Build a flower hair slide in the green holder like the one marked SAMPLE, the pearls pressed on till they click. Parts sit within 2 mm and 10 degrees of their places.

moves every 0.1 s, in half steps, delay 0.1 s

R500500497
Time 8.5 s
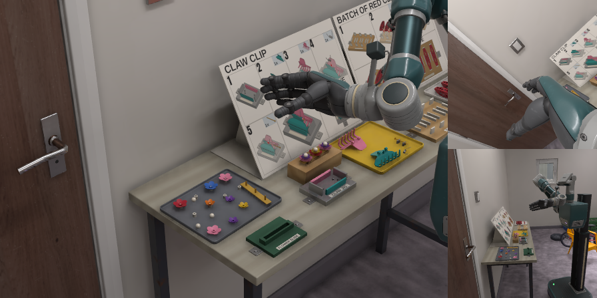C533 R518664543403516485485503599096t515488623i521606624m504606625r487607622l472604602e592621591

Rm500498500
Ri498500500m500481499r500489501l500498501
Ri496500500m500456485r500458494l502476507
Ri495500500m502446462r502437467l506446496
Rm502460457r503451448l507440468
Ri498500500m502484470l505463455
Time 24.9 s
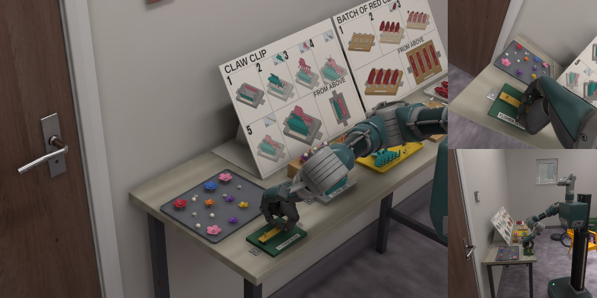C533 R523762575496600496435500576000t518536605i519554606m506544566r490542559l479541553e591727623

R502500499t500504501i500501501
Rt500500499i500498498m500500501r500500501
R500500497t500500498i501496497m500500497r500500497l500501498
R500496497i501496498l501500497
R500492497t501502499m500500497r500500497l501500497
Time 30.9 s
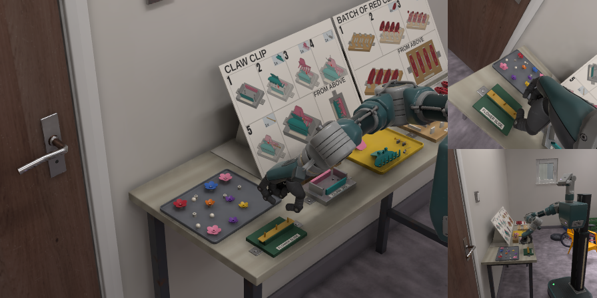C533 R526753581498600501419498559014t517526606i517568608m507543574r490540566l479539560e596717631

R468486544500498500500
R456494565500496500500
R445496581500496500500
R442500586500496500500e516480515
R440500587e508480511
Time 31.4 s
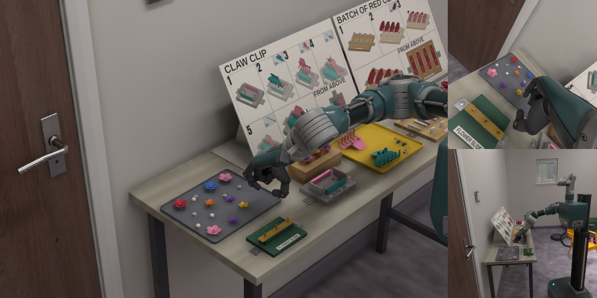C533 R517750594499600501418499557017t517525606i517570608m507543574r490540566l479539560e600714634

R440502587501496502500e502484506
R440506587501496502500e496490501
R441512584501496502500
R446526578
R453538567501498502500
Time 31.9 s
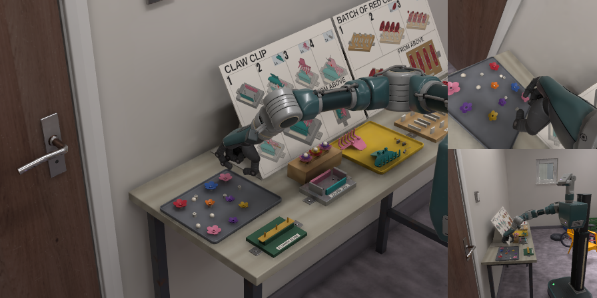C533 R501752617499600500416499554017t517525606i517570608m507543574r490540566l479539560e600710635

R470544543501498502500
R484542519
R495532504
R499520498
R500510497
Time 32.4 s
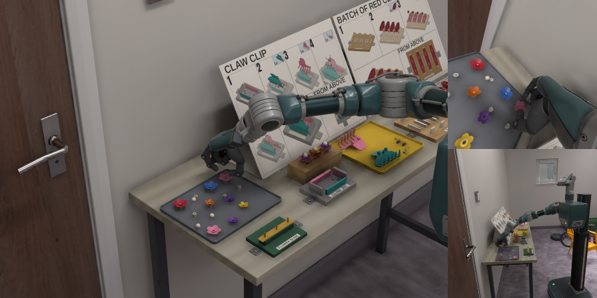C533 R494761628499600500415499553017t517525606i517570608m507543574r490540566l479539560e597714633

hold
hold
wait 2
R502504496500498500500
R502510496
R502514499
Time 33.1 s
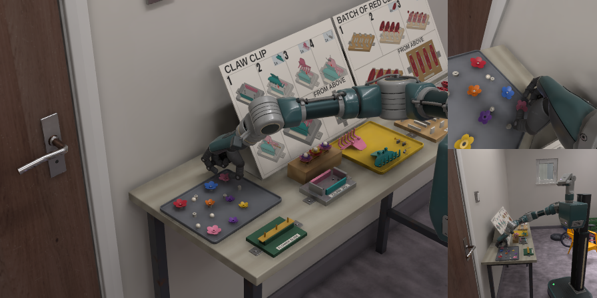C533 R494763628498600501415498553017t517525606i517570608m507543574r490540566l479539560e597715632

R500512497
R500508497
R500504497
hold
R500500497
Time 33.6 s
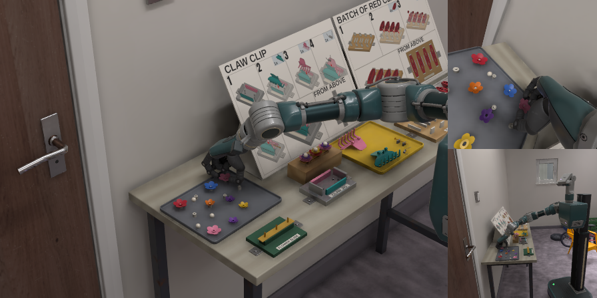C533 R494766628498600500415498552017t517525606i517570608m507543574r490540566l479539560e598716632

Rt500503500i500497500
Rt500505500i500495500
Ri500495500
Ri501495500
Rt501500500
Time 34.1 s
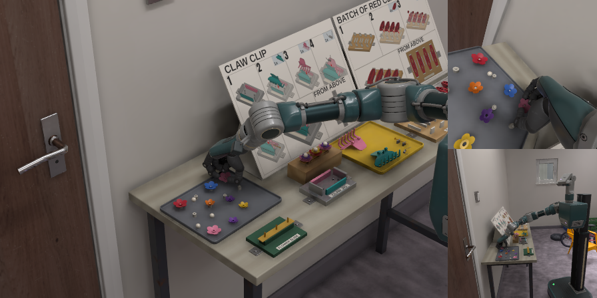C533 R494766628498600501415498552011t517529607i517565608m507543574r490540566l479539560e598716632

Rt500498499i500498499m500500499r500500499l500500499
Rt500499499m500500498r500501498l500500498
Rt500502499i500497499m500500497r500500497
Rr500500497l500501498
Rm500500498r500500498
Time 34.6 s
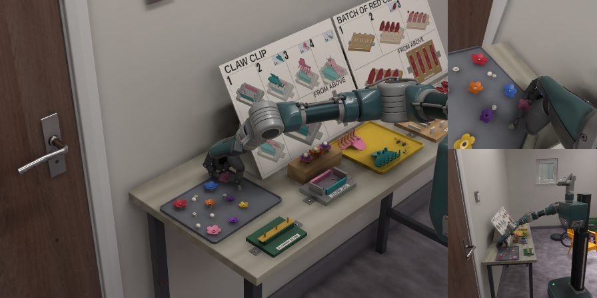C533 R494766628498600501415498552010t517528606i518564608m507543571r490540563l479539557e598716632

R502498499t500501500
R500494497
R500490497
R500484497e498488504
R500482497
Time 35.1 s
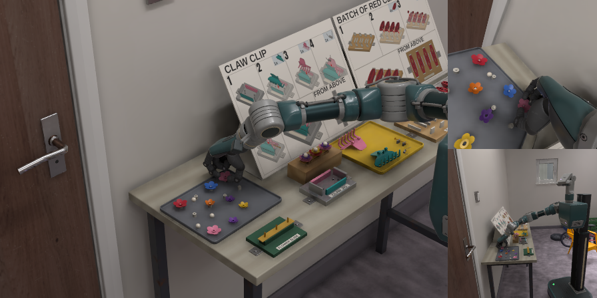C533 R494764628499600501415498552010t518528607i518564608m507543570r490540562l478540557e598715632

R500484497
R500490497
hold
R502496499
hold
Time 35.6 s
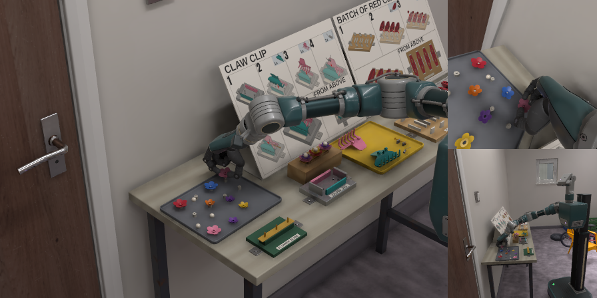C533 R494762628498600500415498552010t518528607i518564608m507543570r490540562l478540557e598714633

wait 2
R502486493
R504472485500502500500
R512464463498506501500
R522464436497510502500
R529474416498514504500
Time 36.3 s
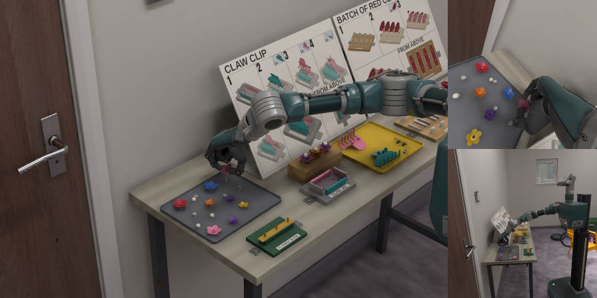C533 R496757623498600500416498555010t518528607i518564608m507543570r490540562l478540557e598713633

R532484406496516505500e491508492
R534494402495516504500e486512488
R536498401495516504500e480516483
R535500399495516504500
R534498402495516504500
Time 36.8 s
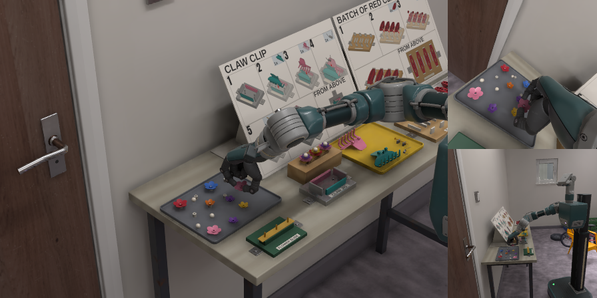C533 R504754599493600497425496566010t518528607i518564608m507543570r490540562l478540557e595715631

R534498402495516504500
R536500401495516504500
R534500405497516502500e460522457
R530502413497514502500e460516457
R522510436497510502500e474518465
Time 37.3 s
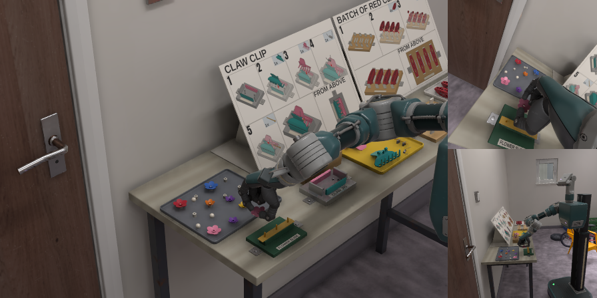C533 R513754573488599495437496577010t518528607i518564608m507543570r490540562l478540557e585723620

R514516459498506501500
R507518482
R502514493
hold
R500504497
